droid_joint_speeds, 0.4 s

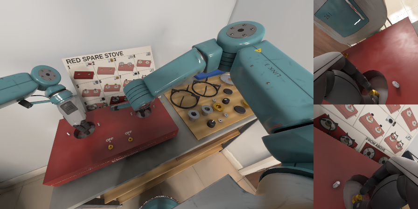R joints 117 23 -112 117 62 -87 120, 504 -99 890, 0 0 -100, 92 -38 0, 7, tips 14 31 125, 16 61 125, 6 45 64. L joints 105 27 -102 70 131 -94 -109, 501 152 890, 0 1 -100, 86 50 1, 7, tips 16 -32 124, 16 -62 125, 6 -45 63. Torso joints 218. Base. Head -23 46. Camera 181 -31 1273, 64 -27 -72, -39 -92 0

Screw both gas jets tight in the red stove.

[0.11, 0.60, -0.18, 0.11, -0.12, 1.40, -1.96, 0.90, 0.000, 0.000, 0.000, -0.001, 0.003, 0.000, 0.000, -0.001, 0.012, 0.13, 0.65, -0.13, 0.85, -0.12, 1.26, 1.63, 0.91, 0.000, 0.003, 0.000, 0.000, -0.006, 0.000, 0.000, 0.002, 0.016, 0.001, 0.000, 0.000, 0.000, 0.00, 0.00]
